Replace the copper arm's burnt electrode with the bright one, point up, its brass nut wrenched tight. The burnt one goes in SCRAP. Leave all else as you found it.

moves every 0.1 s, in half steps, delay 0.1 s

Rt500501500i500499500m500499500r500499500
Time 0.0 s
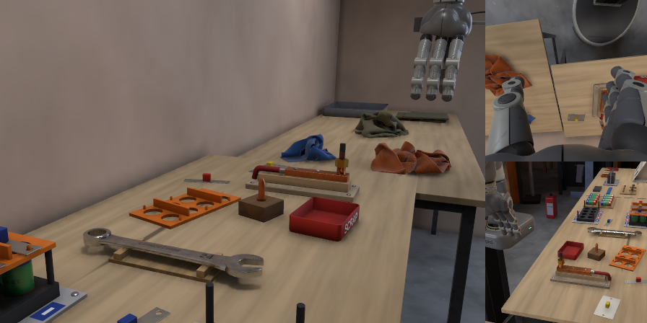C513 R608516499500600500447500415152t500408676i530590678m500590678r470590678e617422403

R488502490500508500500t500509500i500491500m500491500r500491500
R469506477500518500500t500512500i500488500m500488500r500488500
R441510458500534500500t500511499i500489499m500489499r500489499
R415516439500552500500t500508499i500490499m500490499r500490499
R400518426500562500500t500507500i500489500m500489500r500489500
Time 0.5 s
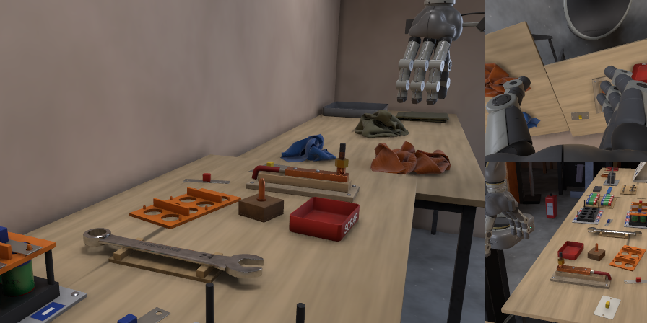C513 R596519490500600500427500431131t500421676i530575678m500575678r470575678e614422397

R395520423499564502500t500506500i500488500m500488500r500488500
R396520425499562502500t500507500i500488500m500488500r500488500
R398520426498562501500t500507500i500488500m500488500r500488500
R400518426499562502500t500508499i500488500m500488500r500488500e485502471
R404518429499560502500t500509499i500488500m500488500r500488500e484502475
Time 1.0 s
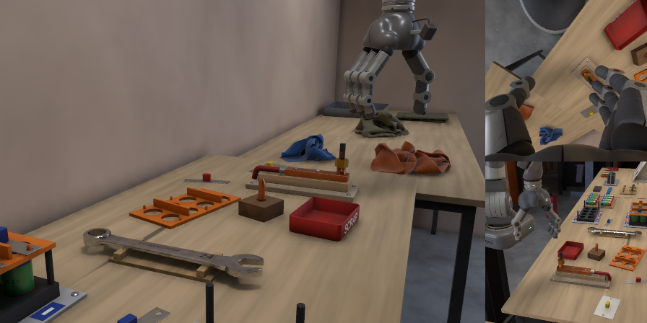C513 R565525467500600501400500490100t500432676i530555678m500555678r470555678e611422386

R405518432499558504500t500510499i500488500m500488500r500488500
R406518434499558504500t500510500i500488500m500488500r500488500
R408516435499556504500t500511500i500488500m500488500r500488500
R413516438499552504500t500511500i500488500m500488500r500488500
R419514442499550502500t500511500i500488500m500488500r500488500
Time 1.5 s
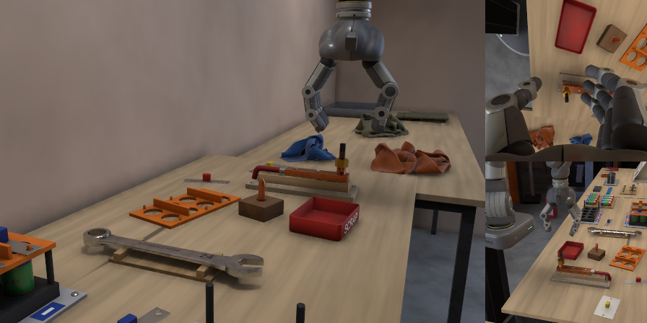C513 R543529450500600501407499537072t500445676i530539678m500539678r470539678e609422386

R423514447499546502500t500512500i500489500m500489500r500489500
R432512454499540504500t500512500i500495500m500495500r500495500
R439510458501538504500t500512500i500496500m500496500r500496500
R441510458499536502500t500512500
R438512455499538502500t500512500i500498500m500498500r500498500
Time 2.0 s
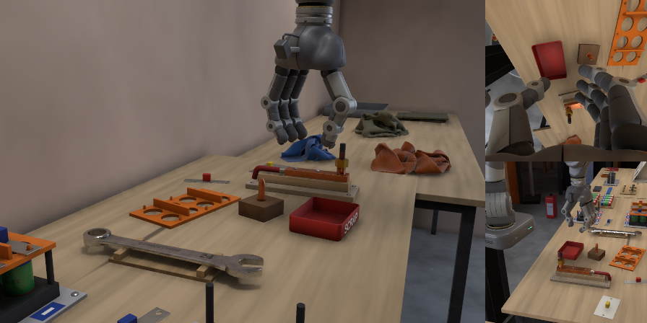C513 R524532437499600501428498570045t500461676i530529678m500529678r470529678e608422402

R434514454499540502500t500503499i500497499m500497499r500497499
R431514449499542502500t500501500i500499500m500499500r500499500
R429514449500544500500t500502500i500499500m500499500
R427514448502544501500t500510498i500496499m500496499r500496499
R426514446501546502500t500501500i500501500m500501500r500501500
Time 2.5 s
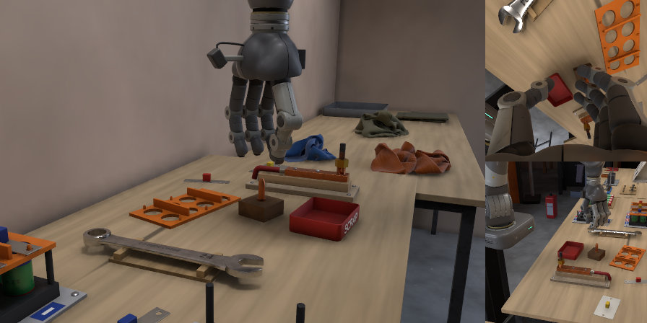C513 R503537422500600502466498594033t500470675i530526677m500526677r470526677e596428420

R421514440501550502500t500502500i500499500m500499500r500499500
R415516439499552502500t500499501i500502501m500502501r500502501e418536518
R410518435499554502500e412540511
R405518432501558502500e406544494
R409520433501556502500
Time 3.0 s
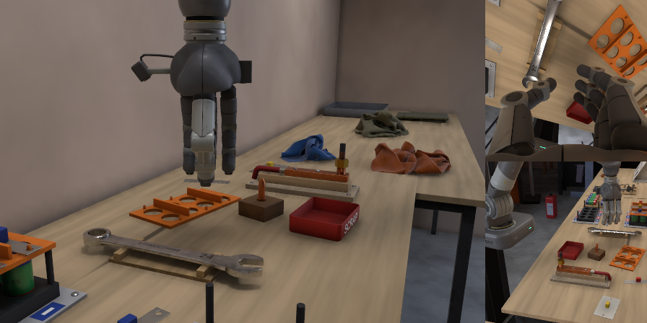C513 R482541406501600503512497599035t500469676i530528678m500527678r470528678e572438424

R424522443501546502500
R445522460501534502500
R465524476499522502500
R480520488499512502500
R493510496
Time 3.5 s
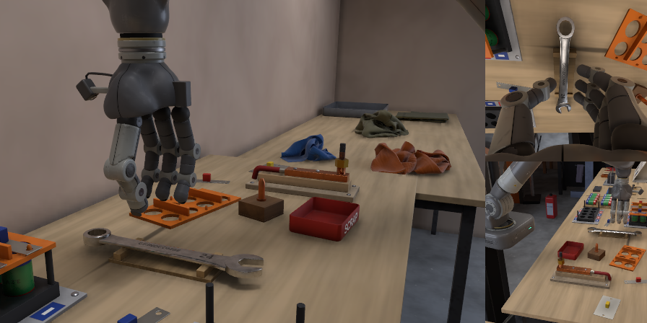C513 R468548396502600503540496592035t500469676i530528678m500528678r470528678e557447419

hold
hold
hold
R507508498t500501500i500499500m500499500r500499500
R514520496500498500500
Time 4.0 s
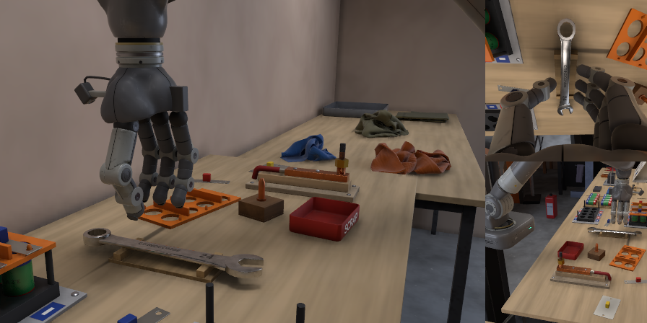C513 R468548395501600503540497592035t500470676i530527678m500527678r470528678e557447419

R523538492500496500500
R530552490499494502500
R524554490e499506512
R514550494500498500500
R504540499
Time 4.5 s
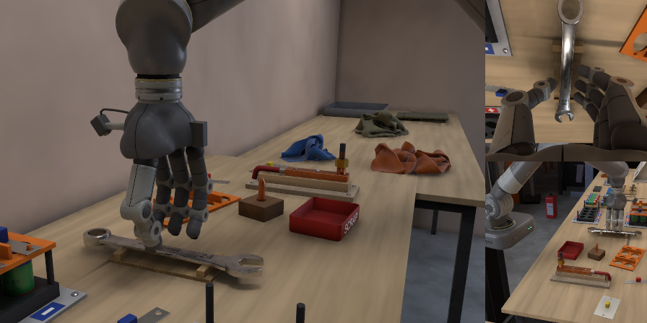C513 R474562393501600503536497593033t500470676i530527678m500527678r470527678e557448421

R500526500t500504500i500496500m500496500r500496500
R500512500t500505500i500495500m500495500r500495500
Ri500495500m500495500r500495500
Rt500505500i500495500m500495500r500495500
Rt500499500i500495500m500495500r500495500
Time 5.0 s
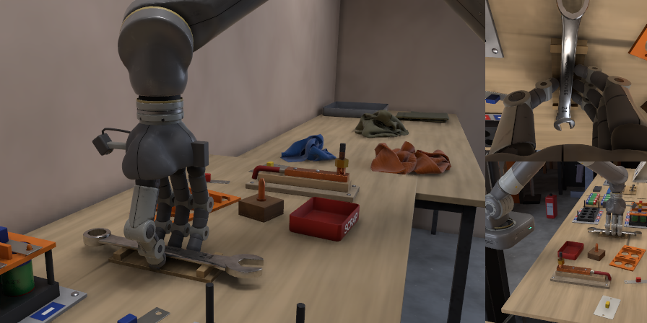C513 R474565393501600503536497593024t500474676i530522678m500522678r470522678e555449421

Ri500494500m500494500r500494500
Rt500504499i500498499m500498499r500498499
Rt500514496i500496498m500496498r500495498
Rt500523492i500493497m500492497r500492497
Rt500523490i500490496m500490496r500490496
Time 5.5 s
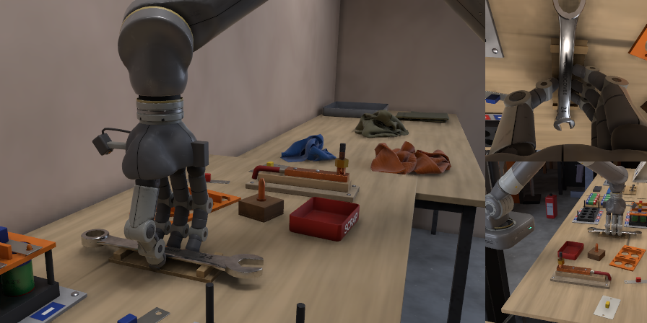C513 R474565393501600503536497593020t500476676i530519678m500519678r470519678e555449421

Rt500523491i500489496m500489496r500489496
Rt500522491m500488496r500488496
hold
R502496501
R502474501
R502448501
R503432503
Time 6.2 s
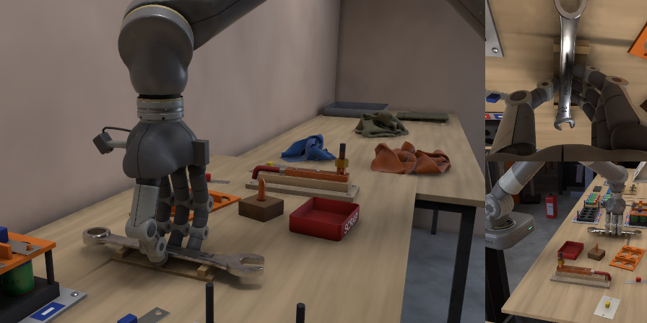C513 R474561393501600503536497593019t500477675i530519678m500519678r470519678e558447420

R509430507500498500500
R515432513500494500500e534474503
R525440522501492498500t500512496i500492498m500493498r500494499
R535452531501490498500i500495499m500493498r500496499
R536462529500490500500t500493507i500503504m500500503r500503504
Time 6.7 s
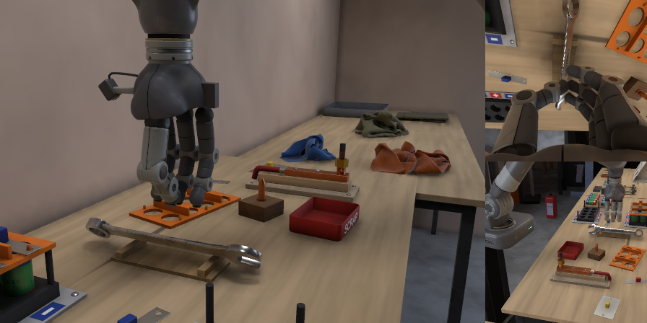C513 R478544397500600503532497595000t500493670i530507674m500512676r470507674e569439420

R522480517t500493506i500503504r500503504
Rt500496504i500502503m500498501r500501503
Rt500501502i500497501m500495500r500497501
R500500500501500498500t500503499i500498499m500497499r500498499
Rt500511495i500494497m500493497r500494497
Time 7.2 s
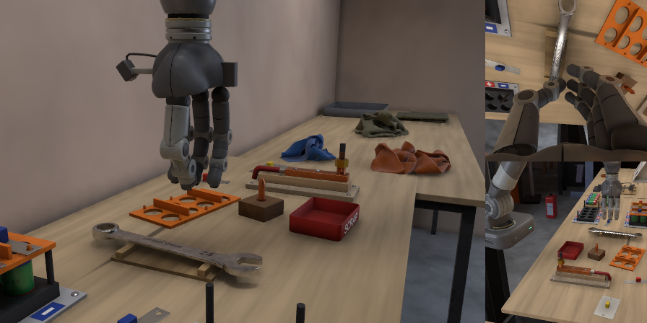C513 R482540400500600503529497596000t500489676i530508678m500510678r470508678e572437420

R500500500t500519490i500490495m500488495r500490495
R498502499t500516492i500492497m500490496r500492497
R484512500500506500500t500506496i500502500m500496497r500502500
R467524499500512500500t500488500i500518503m500509499r500518503
R459532497500514500500t500479502i500526504m500514500r500526504
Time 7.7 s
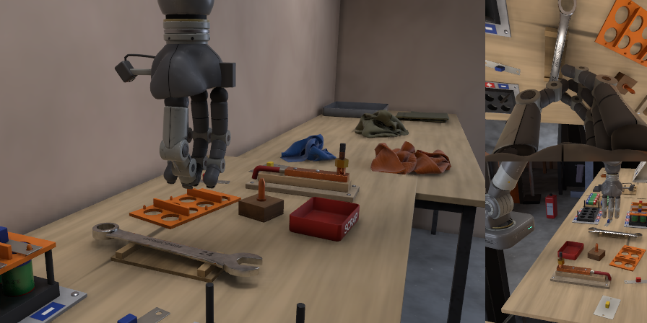C513 R480542400501600503532496595000t500493673i530502675m500512678r470502675e568440420

R461532497500514500500t500481502i500522502m500512500
R464530496499514502500t500483502i500513501m500512501r500514501
R465528498499514502500t500491501
R478516498
Rm500501500
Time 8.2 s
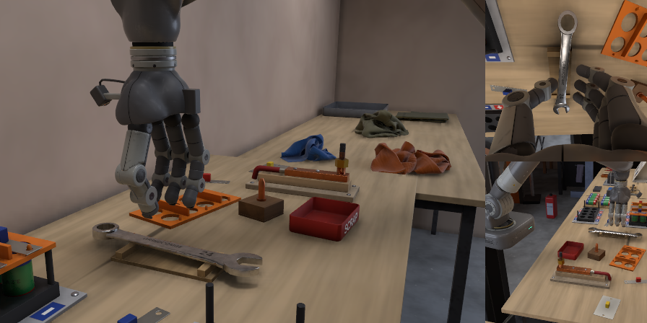C513 R470550399502600503544497590034t500471676i530527678m500528678r470527678e558447420

hold
R502498501500500500500
hold
hold
R505508497t500501500
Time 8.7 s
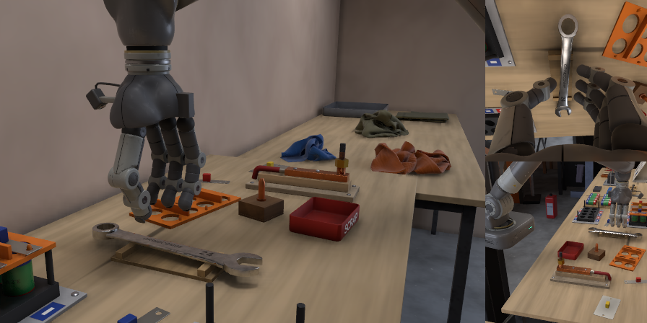C513 R469550399502600503544497590035t500470676i530527678m500528678r470528678e558447420

R512518493t500504499i500499500m500498500r500498500
R520530489t500501500i500501500m500499500r500500501
R522540488499502502500i500500501r500499500
R517546492e495508511
R509546496
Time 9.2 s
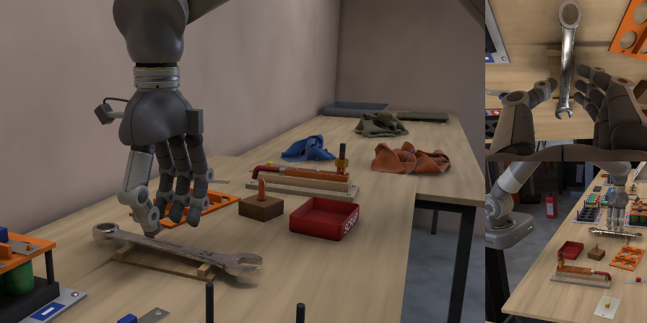C513 R474559396501600503545497589033t500471676i530528678m500527678r470527678e558447421

R504536499i500499500
R502524499t500504500i500495499m500496500r500496500
R500512500t500505500i500494499m500495500r500495500
Ri500494500m500495500r500495500
Rt500505500i500495500m500495500r500495500
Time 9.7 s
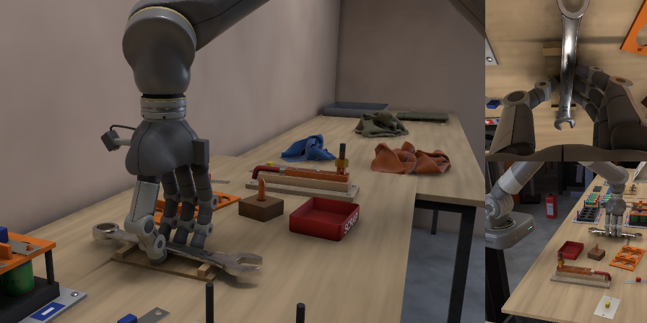C513 R474565396501600503545497589027t500474676i530523678m500524678r470523678e556449422

Rt500505500i500501500m500495500r500495500
Rt500501500m500495500r500499500
Rt500504499i500497499m500498499r500498499
Rt500512496i500492498m500494498r500493498
Rt500520492i500487497m500490496r500489496
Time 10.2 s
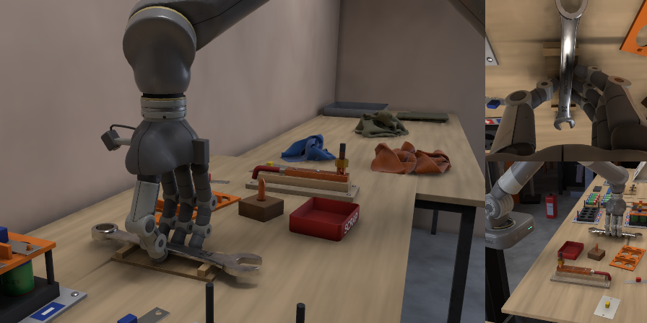C513 R474564396501600502545498589021t500476676i530521678m500521678r470521678e556449422

Rt500522491i500489497m500489496r500488496
Ri500488496m500488496r500488496
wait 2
R502496501m500489496
R502490501
R500480500
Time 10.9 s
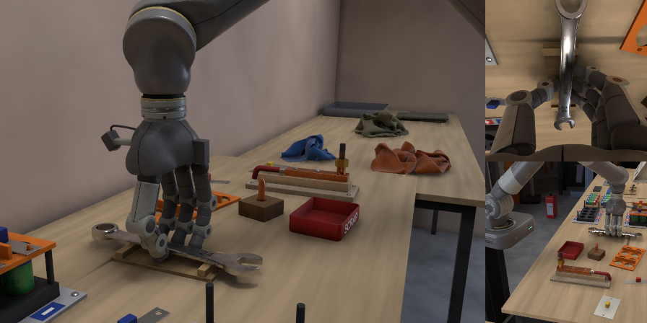C513 R474564396501600503545497589019t500477675i530520678m500520678r470520678e557448422

R500470500
R500464500
R500464500
R499476502
hold
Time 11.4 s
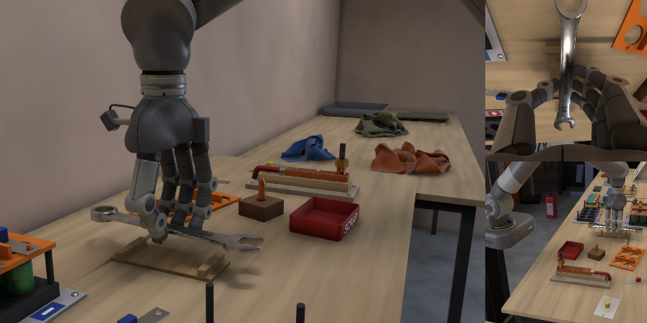C513 R474556396501600503545497589019t500477675i530520678m500520678r470520678e560445421

hold
hold
R502472499
R502448501
R507434504500498500500
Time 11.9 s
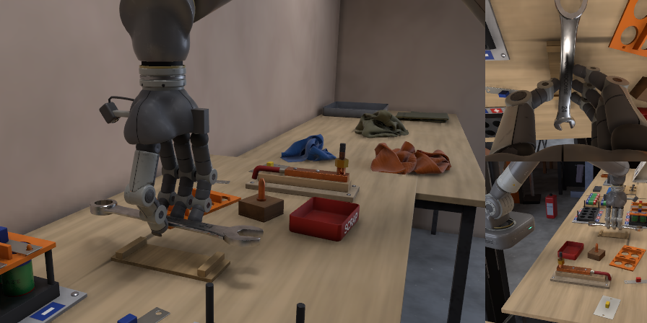C513 R475549397501600503544497590019t500477675i530520678m500520678r470520678e562444420

R514436510501496498500e531480500
R525442522500492500500
R538452534500488500500
R556464545501484498500
R568476554501480498500
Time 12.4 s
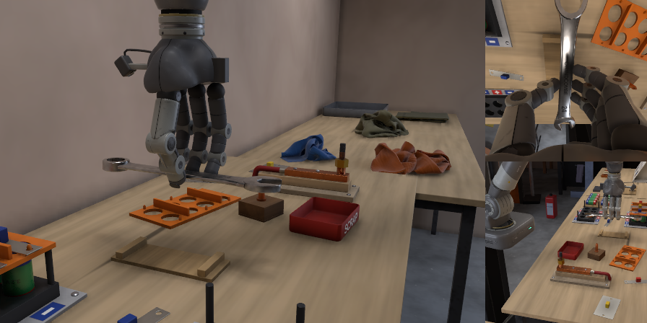C513 R485537405501600503534497594019t500477675i530520678m500520678r470520678e575436420

R580486564501474498500
R590492571501472498500
R592494574501472498500e583468480
R593496576501472498500e578470468
R593496576501472498500e570474451
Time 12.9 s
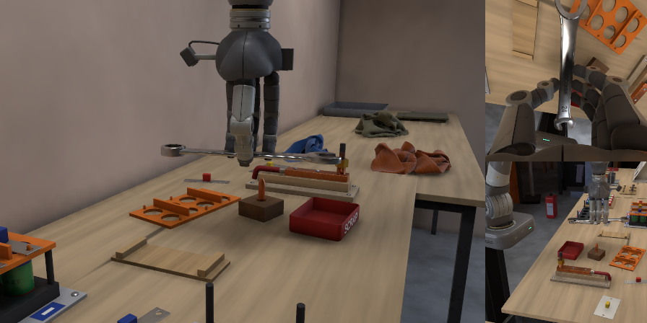C513 R510535425499600504508496600019t500477675i530520678m500520678r470520678e597426414

R593496574501472498500
R593496574501470498500
R593496574501470498500
R593496576502470499500
R593496576502470499500
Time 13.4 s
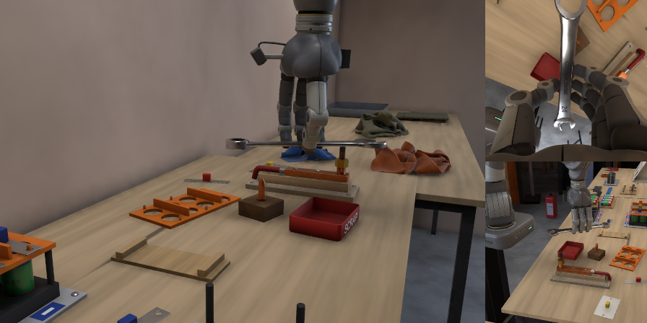C513 R535535446498600504481495598019t500477675i530520678m500520678r470520678e610422395

R593496574501472498500
R593496574501472498500
R593496576502470499500
R591498575502470499500
R590498573502472499500
